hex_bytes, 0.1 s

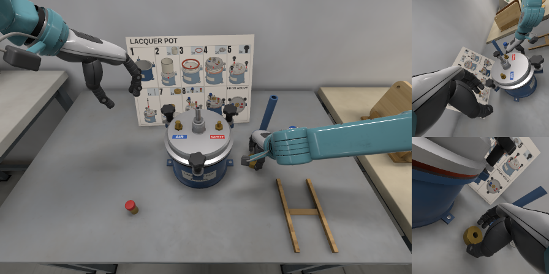R 154 490 328, 0 100 0, 0 0 100, 55, tips 15 13 124, 21 82 126, 4 83 125. L -177 247 322, 0 100 0, -70 0 -72, 42, tips 15 -18 125, 21 -75 125, 4 -75 125. Base. Head 0 50. Camera 1280, 0 77 64, 100 0 0

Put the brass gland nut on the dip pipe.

7FF7FA8268008008007A48008008008007F4800800800800800800800800800800901800800800800800800800800800800800800800800
